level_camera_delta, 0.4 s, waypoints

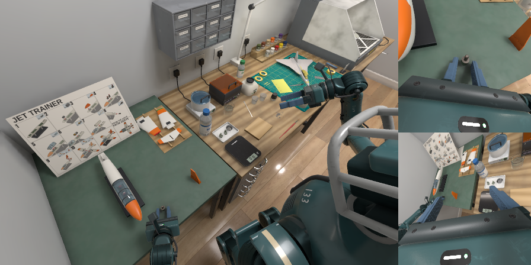R 330 473 528, -84 53 14, 41 43 81, 110. L -125 786 218, -16 61 78, 98 0 20, 30. Base. Camera 1582, 2 78 62, 100 -2 0

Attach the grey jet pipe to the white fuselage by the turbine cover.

R500500500 L499500501500500500470
